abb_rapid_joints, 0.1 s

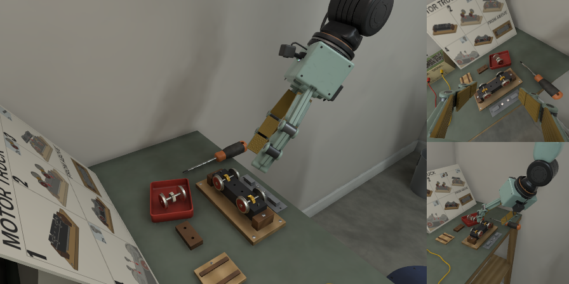R joints 48 40 133 -45 -31 -138, 598 -437 117, 58 -9 -81, -57 -75 -33, 124. Torso joints 218. Camera 977 -64 477, -48 -69 -54, -82 57 0
MoveAbsJ [47.7,40.2,133.4,-45.3,-31.4,-138.4], vmax, fine, tool0;
g_MoveTo 124.0;
Set_torso [217.5];

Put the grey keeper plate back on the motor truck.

MoveAbsJ [48.7,40.3,132.8,-50.9,-31.3,-148.9], vmax, fine, tool0;
